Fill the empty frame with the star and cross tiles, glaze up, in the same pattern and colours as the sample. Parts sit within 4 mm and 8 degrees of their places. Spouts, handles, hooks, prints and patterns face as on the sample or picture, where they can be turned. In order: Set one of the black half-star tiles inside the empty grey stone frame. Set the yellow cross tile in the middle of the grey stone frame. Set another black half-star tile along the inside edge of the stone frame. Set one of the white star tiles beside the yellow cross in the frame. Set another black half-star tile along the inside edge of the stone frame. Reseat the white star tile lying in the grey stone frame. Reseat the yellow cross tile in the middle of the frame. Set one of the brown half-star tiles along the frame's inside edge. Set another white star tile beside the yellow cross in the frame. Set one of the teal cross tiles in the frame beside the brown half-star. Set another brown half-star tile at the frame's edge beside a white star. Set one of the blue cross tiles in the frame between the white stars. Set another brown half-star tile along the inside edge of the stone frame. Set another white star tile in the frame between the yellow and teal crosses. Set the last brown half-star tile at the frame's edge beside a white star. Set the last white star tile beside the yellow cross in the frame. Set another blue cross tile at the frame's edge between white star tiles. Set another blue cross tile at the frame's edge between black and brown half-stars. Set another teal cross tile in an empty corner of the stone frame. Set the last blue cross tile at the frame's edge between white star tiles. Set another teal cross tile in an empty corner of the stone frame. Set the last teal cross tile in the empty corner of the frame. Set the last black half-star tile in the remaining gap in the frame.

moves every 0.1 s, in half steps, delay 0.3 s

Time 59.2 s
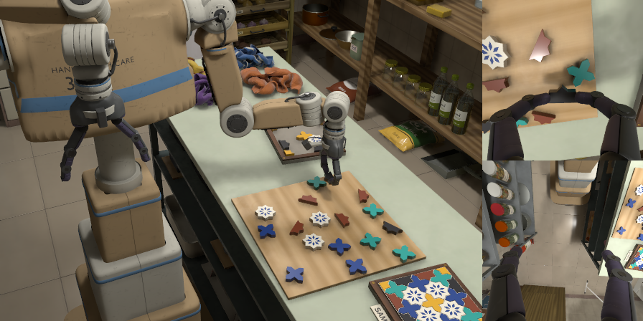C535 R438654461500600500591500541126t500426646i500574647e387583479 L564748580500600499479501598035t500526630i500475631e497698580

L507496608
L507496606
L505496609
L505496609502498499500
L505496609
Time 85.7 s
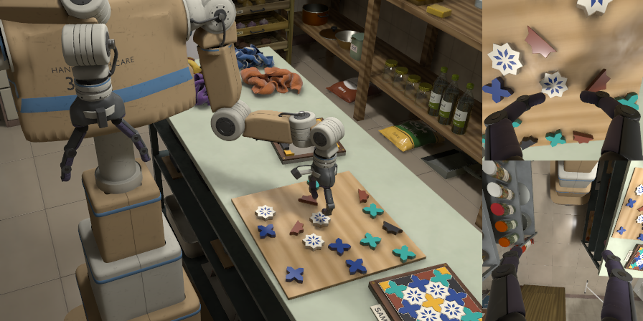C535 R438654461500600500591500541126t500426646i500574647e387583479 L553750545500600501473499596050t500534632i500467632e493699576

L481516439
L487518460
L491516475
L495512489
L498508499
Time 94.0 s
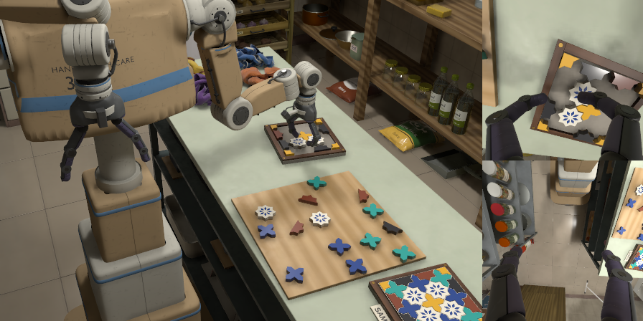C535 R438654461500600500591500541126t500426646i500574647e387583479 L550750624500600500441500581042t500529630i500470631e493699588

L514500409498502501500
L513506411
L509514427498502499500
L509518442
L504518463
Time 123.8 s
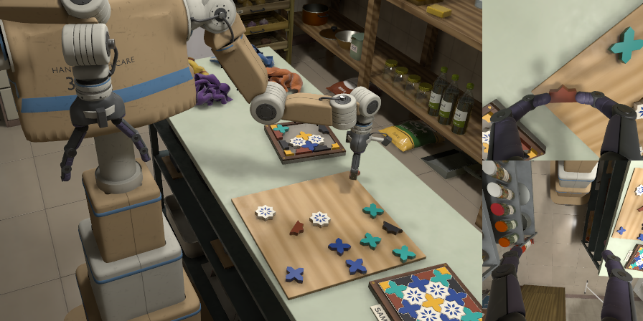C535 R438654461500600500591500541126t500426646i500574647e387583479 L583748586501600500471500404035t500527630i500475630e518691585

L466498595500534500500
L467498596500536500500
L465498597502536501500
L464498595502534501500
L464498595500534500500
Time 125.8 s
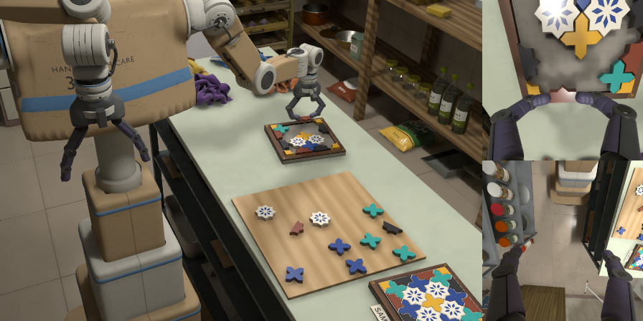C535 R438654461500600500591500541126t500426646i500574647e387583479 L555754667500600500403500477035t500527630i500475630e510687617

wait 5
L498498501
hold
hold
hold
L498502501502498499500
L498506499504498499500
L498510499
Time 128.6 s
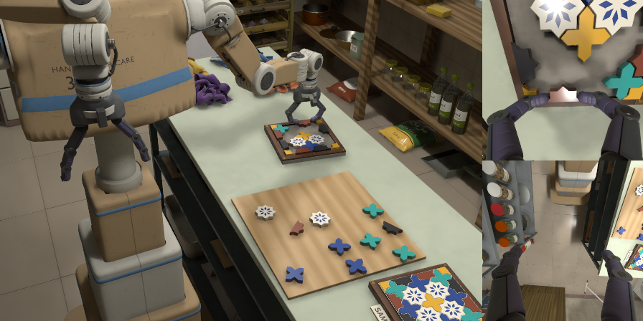C535 R438654461500600500591500541126t500426646i500574647e387583479 L555757667500600502403501476042t500530630i500472630e510687616

L498478432t500503502
L498488409498498501500
L500494402498498501500
L499496399498498501500
L497498401498496501500
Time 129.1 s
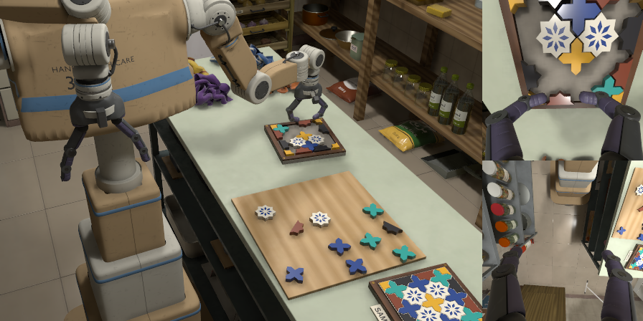C535 R438654461500600500591500541126t500426646i500574647e387583479 L555751658500600502403501475048t500533631i500468632e506692609

L498498403
L498498403498498499500
L497498401498498499500
L497498401498498501500
L498498403498498501500
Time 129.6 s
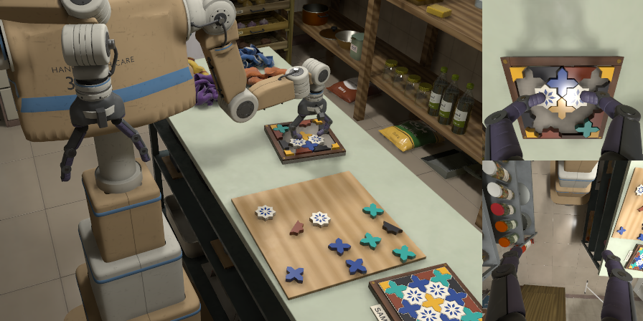C535 R438654461500600500591500541126t500426646i500574647e387583479 L556750630500600502404500472050t500534632i500467632e497698596

L498498403
L497498401498498499500e487504477
L496498402
L496496404498498499500
L496496402498496501500
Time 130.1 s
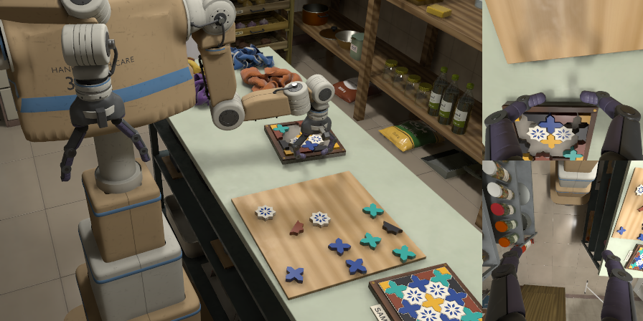C535 R438654461500600500591500541126t500426646i500574647e387583479 L556750603500600502404501471050t500534632i500467632e489700591

L496496402
L496498404498498501500
L497498401498498499500
L496498402498498499500
L495502406498498501500
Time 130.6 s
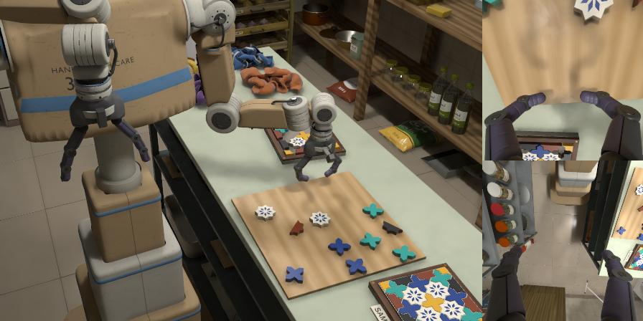C535 R438654461500600500591500541126t500426646i500574647e387583480 L555750576500600502405501468050t500534632i500467632e489700588

L496510418496498501500
L497516438
L497518459498498499500
L497516476
L497512490
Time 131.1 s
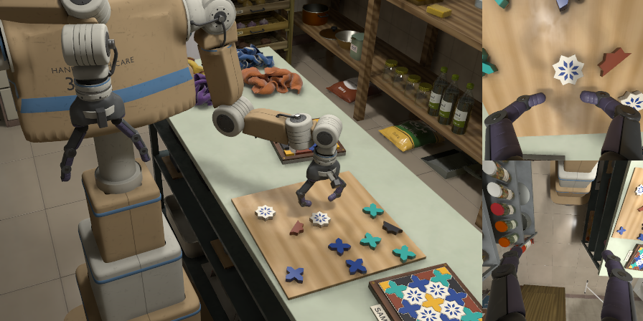C535 R438654461500600500591500541126t500426646i500574647e387583480 L555752550500600501406500466050t500534632i500467632e495699581

L497508497
L498504501
L499502502
hold
hold
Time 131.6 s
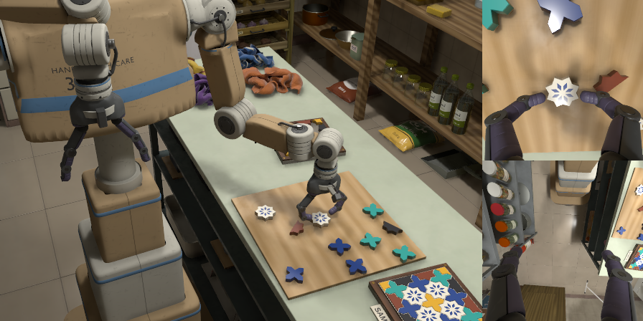C535 R438654461500600500591500541126t500426646i500574647e387583480 L554757543500600500406500465050t500534632i500467632e496699578

hold
L497502503
L497508505t500494498i500505498
L499506502
L498502501
Li500506499
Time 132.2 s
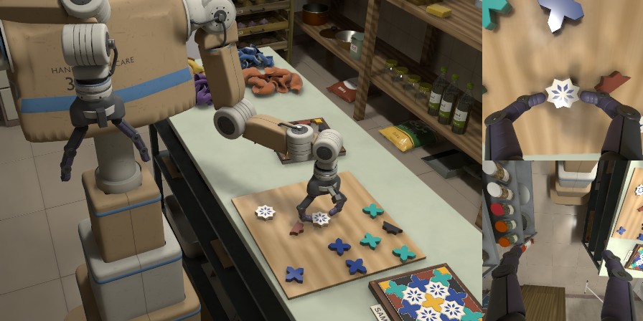C535 R438654461500600500591500541126t500426646i500574647e387583480 L555758543500600500406500465050t500534632i500467632e496699578

Lt500496499i500504499
Lt500493498i500507497
L499496502t500491497i500510496
L499490502t500491497i500511496
L498484501
L497474503
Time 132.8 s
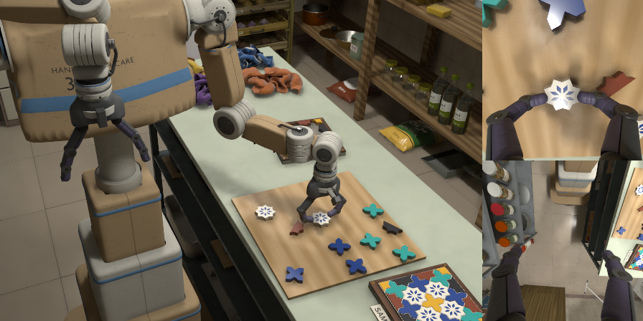C535 R438654461500600500591500541126t500426646i500574647e387583480 L555759543500600500406500465043t500529631i500470631e496699578

L499468511
L500464529500498500500
L499464550500496500500
L500468577500494500500
L502476597501492502500
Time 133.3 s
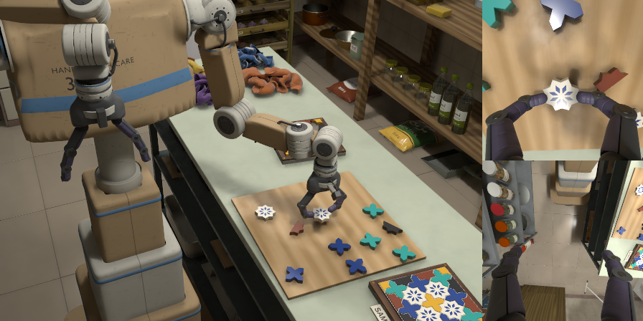C535 R438654461500600500591500541126t500426646i500574647e387583480 L555755544500600500406500465042t500528631i500470631e496699579

L502484605501492502500
L501490608502492499500
L498494606502492499500
L494496605502492499500
L492498606502492499500
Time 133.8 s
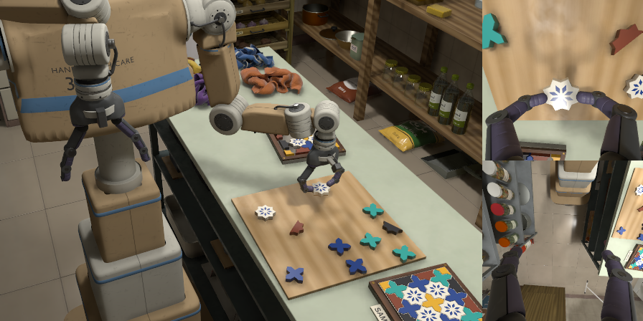C535 R438654461500600500591500541126t500426646i500574647e387583480 L556748566500600499408500460042t500528631i500470631e491700586

L493498608502492499500
L490498607502492499500
L486496606502492499500
L482496609502492501500
L482498607502492501500
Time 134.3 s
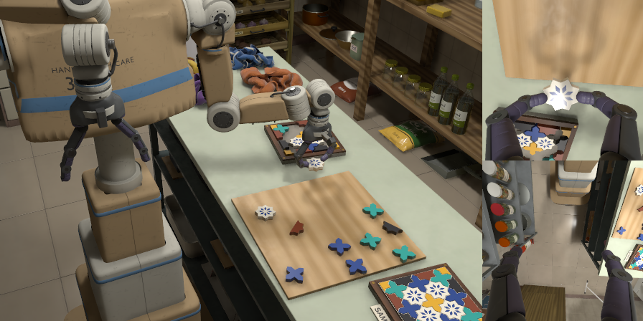C535 R438654461500600500591500541126t500426646i500574647e387583479 L555748595500600499412500453042t500528631i500470631e488700590

L479498605502492499500
L475498604502492499500
L474498607502492499500
L473500603500492500500
L478508585501494502500
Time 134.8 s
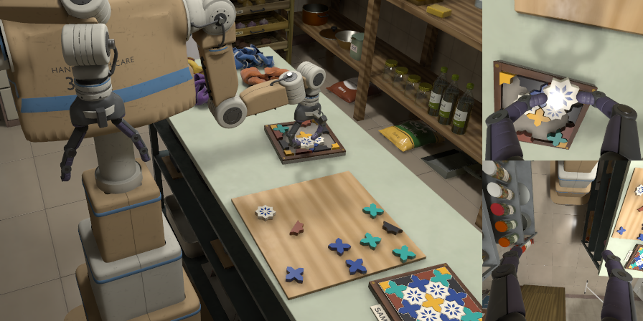C535 R438654461500600500591500541126t500426646i500574647e387583479 L550748623500600499415500447042t500528631i500470631e490699594

L483516567502494501500
L486520547
L490518530502498499500
L495512512
L499508502
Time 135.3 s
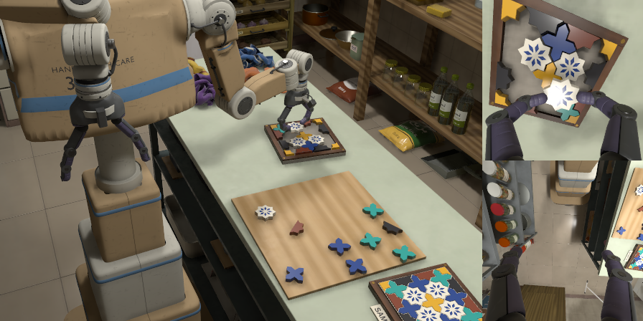C535 R438654461500600500591500541126t500426646i500574647e387583479 L544750648500600499419499441042t500528631i500470631e496697601

L498504501
L498502501
hold
hold
hold
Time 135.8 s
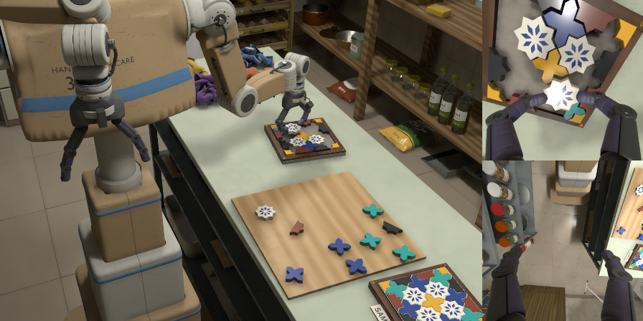C535 R438654461500600500591500541126t500426646i500574647e387583479 L543754652500600500420500441042t500528631i500470631e497697603

L496502499
L495506497
L496508499
L496510501
L496508501
L498504501
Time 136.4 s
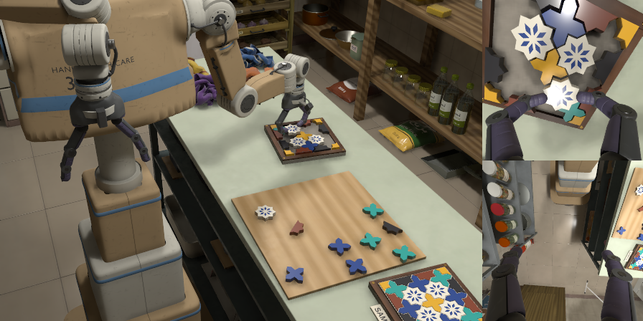C535 R438654461500600500591500541126t500426646i500574647e387583479 L543755651500600500420500441042t500528631i500470631e497697602

hold
hold
hold
L496498501t500496498i500506498
L496500501t500500501i500501500
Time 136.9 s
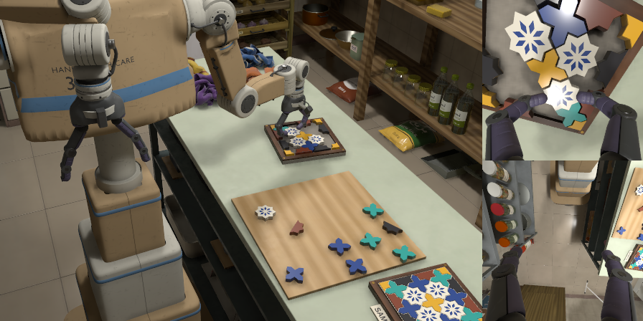C535 R438654461500600500591500541126t500426646i500574647e387583479 L543757651500600500420500441042t500528631i500470631e497697602

L498498501t500502500i500498500
Lt500504500i500496502
L498492501
L498490501t500503500i500499500
L498482499
L501472496
L505468480500498500500
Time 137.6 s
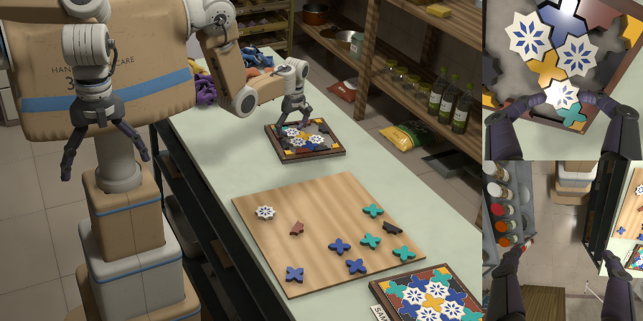C535 R438654461500600500591500541126t500426646i500574647e387583479 L543757651500600500420500441048t500531631i500467632e497697602

L512470461500496500500
L522480436500494500500t500498500i500504499
L530490413500490500500t500499500i500501500
L532496404498488499500t500498499i500504499
L528498405498490499500t500500499i500500499
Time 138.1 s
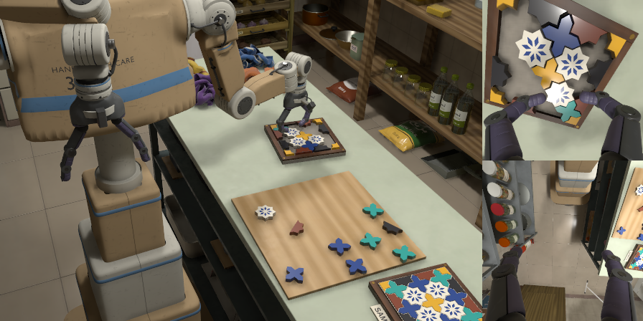C535 R438654461500600500591500541126t500426646i500574647e387583479 L545751647500600500420500439049t500533631i500468631e495697601

L525498404498490499500
L523498402498490501500i500499500
L518496406498488501500
L513496405499488498500
L507496407499490498500
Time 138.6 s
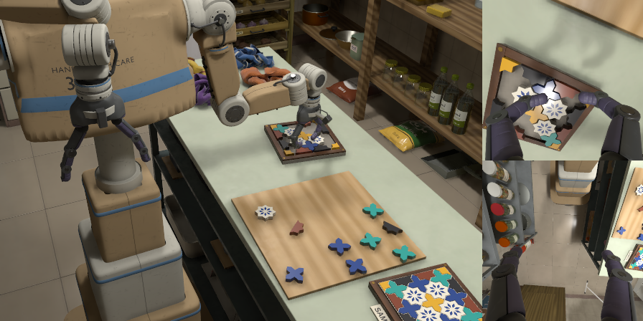C535 R438654461500600500591500541126t500426646i500574647e387583480 L553750621500600501427500432045t500531630i500470630e492699595

L502496408498490499500
L497496405498490499500
L493498407498490501500
L487498408498490501500
L483496407498490499500
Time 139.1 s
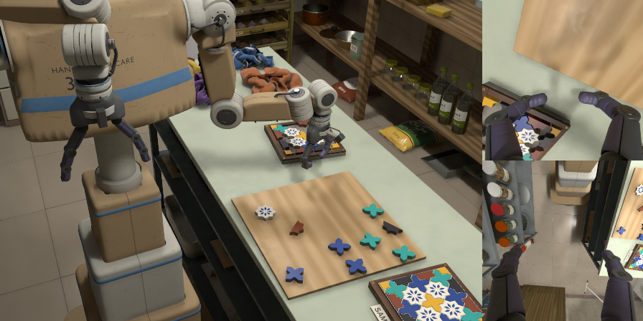C535 R438654461500600500591500541126t500426646i500574647e387583480 L557750595500600501434501425045t500531630i500470630e490700593

L476496407498488499500
L472496406498488501500
L469496409498490501500
L465496410498490501500
L460500409498490501500
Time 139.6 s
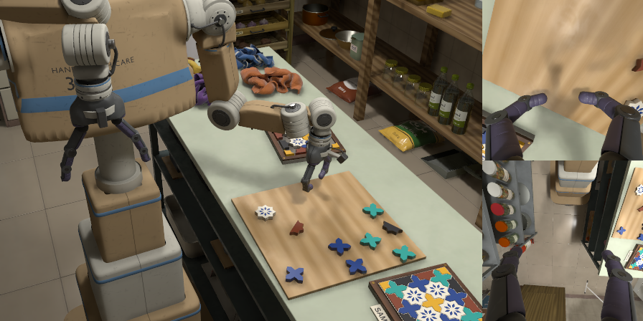C535 R438654461500600500591500541126t500426646i500574647e387583480 L553750569500600501442501418045t500531630i500470630e491700591

L458506408498490499500
L464512421498490499500
L471518440498492501500
L479518460
L485516475498498501500
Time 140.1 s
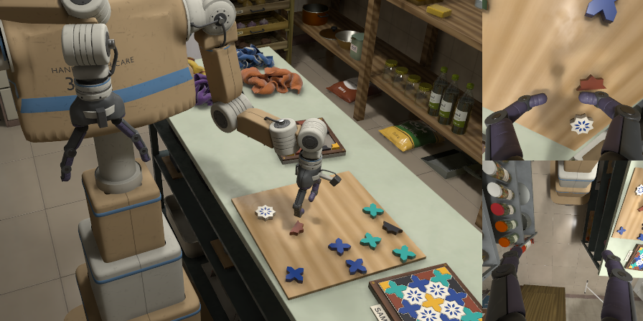C535 R438654461500600500591500541126t500426646i500574647e387583480 L544751544500600501450501413045t500531630i500470630e494699587

L493512491
L498508499
L498504501
L498502501
hold
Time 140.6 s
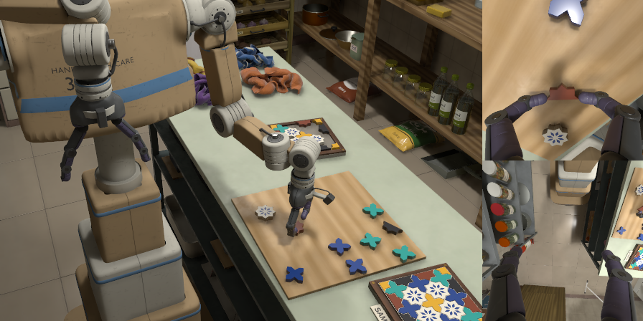C535 R438654461500600500591500541126t500426646i500574647e387583480 L539757533500600500454500411045t500531630i500470630e493699580

hold
hold
L497502505
L497506505t500493500i500505500
L497504503
L496500501500498500500i500505500
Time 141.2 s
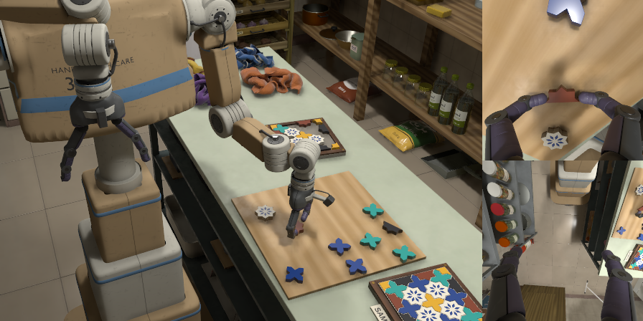C535 R438654461500600500591500541126t500426646i500574647e387583480 L539758533500600500454500411045t500531630i500470630e492699580

Lt500497500i500505500
Lt500501499i500502499
L499498502t500499499i500505498
Li500505498
L498492501t500497499
L498484501i500505499
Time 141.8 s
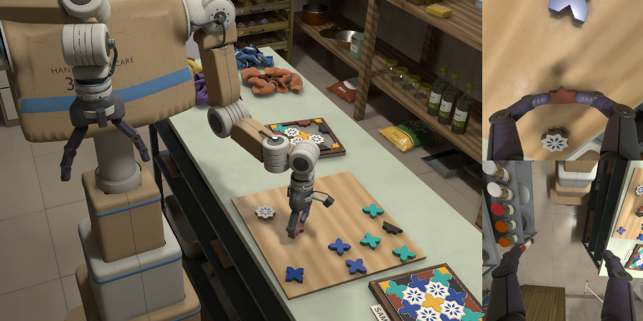C535 R438654461500600500591500541126t500426646i500574647e387583480 L539759534500600500455500411036t500526630i500474631e491700580

L499474502500502500500t500496499i500505499
L500468506500504500500t500495499i500506498
L504466515500510500500i500508497
L509466526500516500500t500494498i500509497
L516468541500526500500
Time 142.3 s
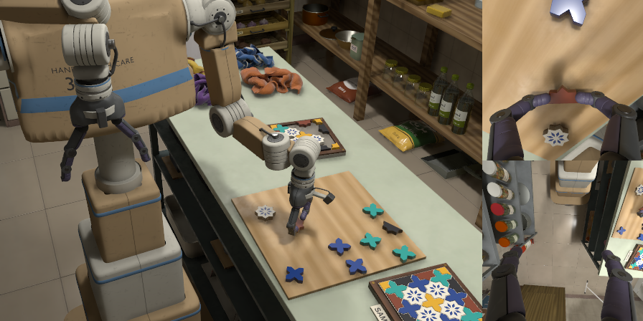C535 R438654461500600500591500541126t500426646i500574647e387583480 L539756534500600500454500411035t500526630i500475631e493699581

L520472550500534500500t500493497i500510496
L521482554500534500500
L522488556502536499500
L522492556502538499500
L522496558500536500500
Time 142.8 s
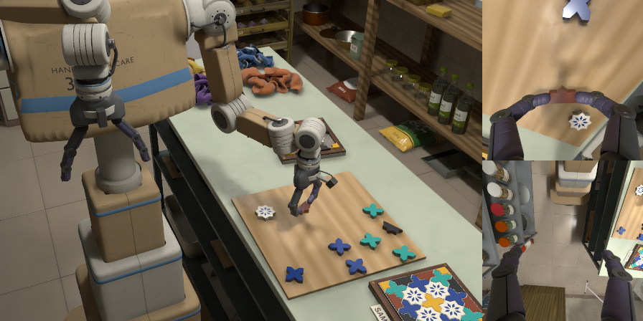C535 R438654461500600500591500541126t500426646i500574647e387583480 L544748544500600500435500424035t500526630i500475631e494699586

L522498558500536500500
L520498557501538498500
L519496555501536498500
L520496557500536500500
L520498557500538500500
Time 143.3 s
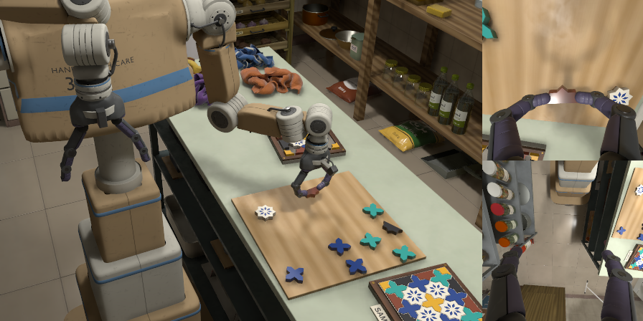C535 R438654461500600500591500541126t500426646i500574647e387583480 L550747559500600500413499450035t500526630i500475631e491700588

L520498557502538499500
L520496559502536499500
L518496559501536498500
L515496556501536498500
L516496558502536499500
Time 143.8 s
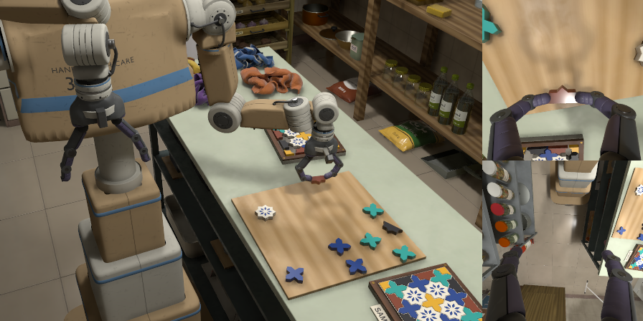C535 R438654461500600500591500541126t500426646i500574647e387583480 L556748575500600500401500483035t500526630i500475631e491700588

L517496560500538500500
L516496558500538500500
L514498558502536499500
L515496560502536499500
L512496559502536499500
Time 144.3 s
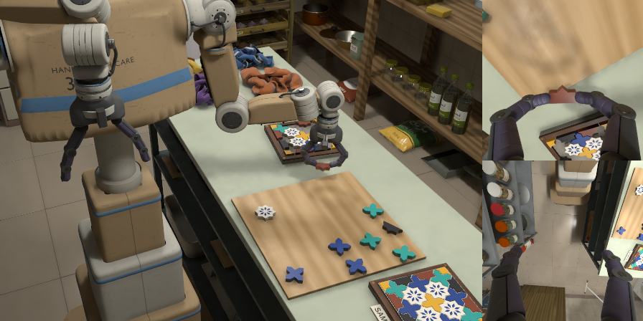C535 R438654461500600500591500541126t500426646i500574647e387583479 L561747590500600499402500518035t500526630i500475631e494699588

L512496559502538499500
L512496559500538500500
L512496559499536498500
L513496561501536498500
L510496559502536499500
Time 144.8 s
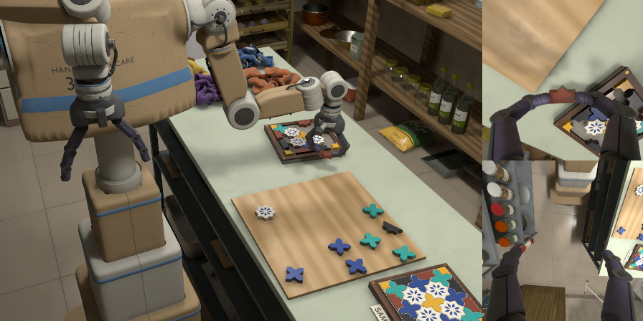C535 R438654461500600500591500541126t500426646i500574647e387583479 L565747606500600500414500551035t500526630i500475631e499698589

L510496559502536499500
L510496559500536500500
L508496560500536500500
L508496560502536499500
L509496562502536499500
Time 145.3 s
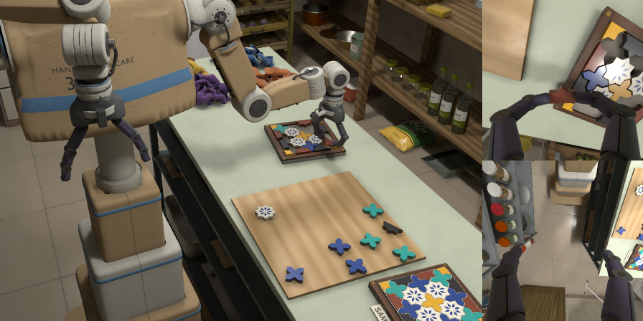C535 R438654461500600500591500541126t500426646i500574647e387583479 L569747622500600500436500577035t500526630i500475631e507695594

L508498558500534500500
L505508548499530498500
L503516541501524498500
L501518527502516499500
L500516515502508499500
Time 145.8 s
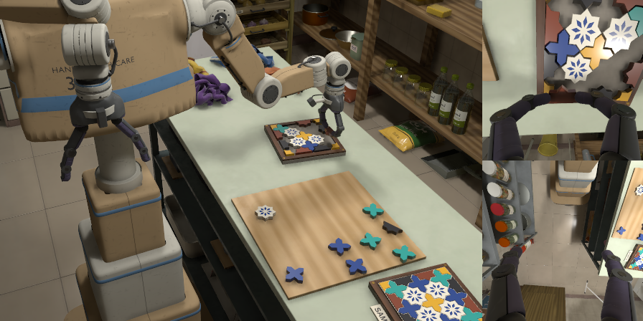C535 R438654461500600500591500541126t500426646i500574647e387583479 L572748638500600499465501594035t500526630i500475631e514690604

L498512507
L499508502
L498504501500500500500
L498500501
hold
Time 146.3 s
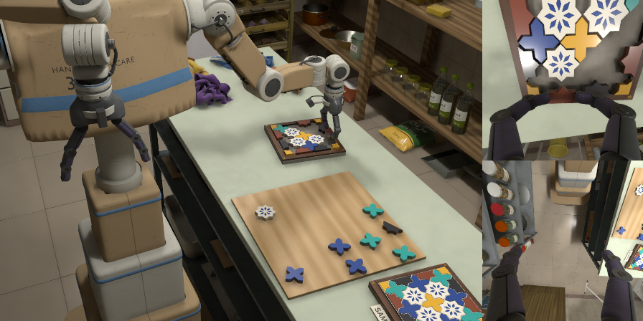C535 R438654461500600500591500541126t500426646i500574647e387583479 L573753644500600500475500597035t500526630i500475631e515688609

hold
L498502501499502496500
L498508501
L496510501
L496510501501500498500
L498508501
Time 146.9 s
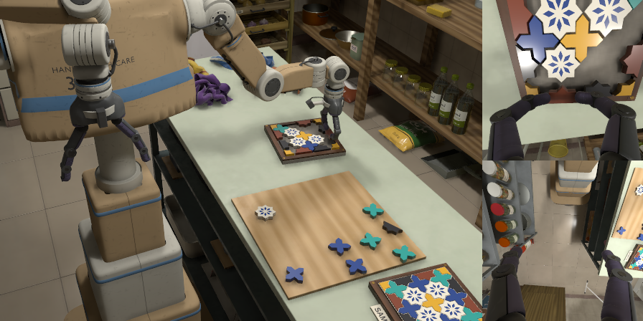C535 R438654461500600500591500541126t500426646i500574647e387583479 L573754644501600500476500597035t500526630i500475631e515688609

L498504501
L496500501
hold
hold
L498498501t500496498i500505498
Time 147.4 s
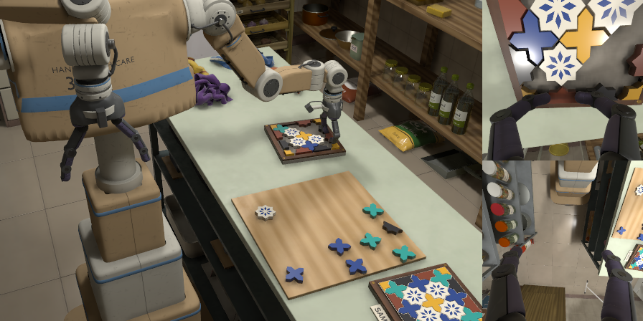C535 R438654461500600500591500541126t500426646i500574647e387583479 L573758644502600500476500597035t500526630i500475631e514688610

L498500501t500501500i500501500
Lt500502500i500498500
Lt500504500i500496500
L498496501
L498490501
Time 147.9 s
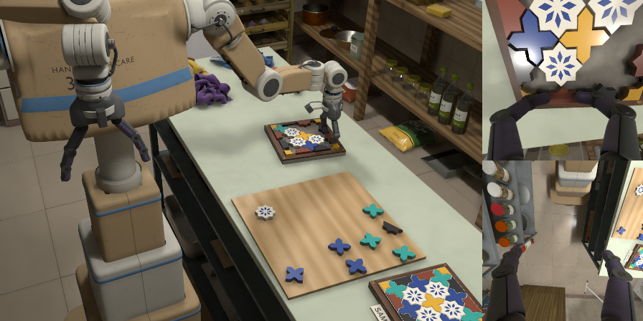C535 R438654461500600500591500541126t500426646i500574647e387583479 L573758644502600500476500597035t500526630i500475630e515688610

L498480499
L496472493i500499500
L496468476
L496470462
L497480474
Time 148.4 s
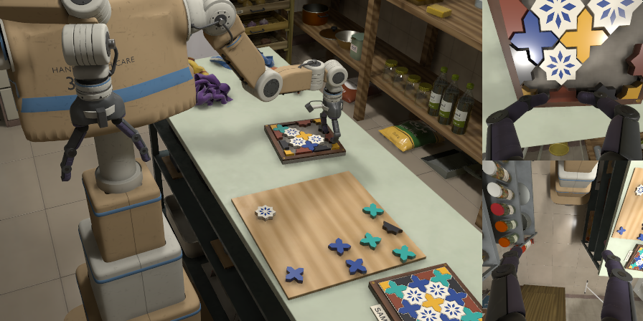C535 R438654461500600500591500541126t500426646i500574647e387583479 L573756643502600500476500597043t500530630i500471631e514688609

hold
L498498501498500501500e502500493
Le502500491
L495496489t500503502i500496502
L492492450500498500500
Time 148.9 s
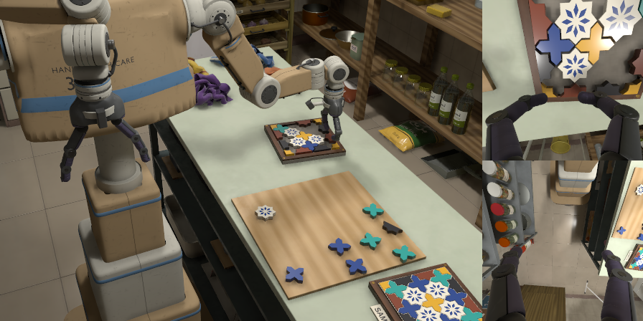C535 R438654461500600500591500541126t500426646i500574647e387583479 L573751638502600501476500597044t500530630i500470631e513691604

L490490411501496502500t500503501
L488492396
L484496397500498500500
L479498400498496501500
L475498401498496501500
